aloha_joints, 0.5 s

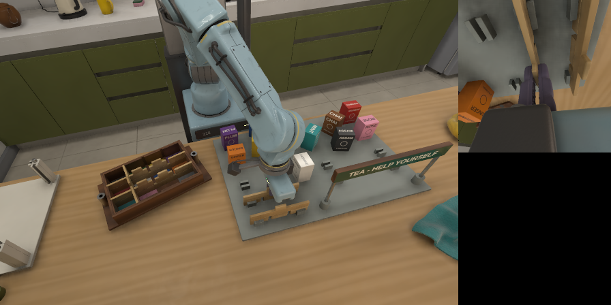R joints 15 40 33 99 -43 57 -75, 581 63 52, 0 0 -100, 100 0 0, 5. Torso joints 430. Base. Camera 899 -95 555, -68 13 -72, 24 97 -6
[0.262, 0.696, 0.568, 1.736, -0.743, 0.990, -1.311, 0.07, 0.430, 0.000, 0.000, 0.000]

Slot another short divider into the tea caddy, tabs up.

[0.289, 0.642, 0.588, 1.725, -0.722, 1.058, -1.364, 0.03, 0.430, 0.000, 0.000, 0.000]
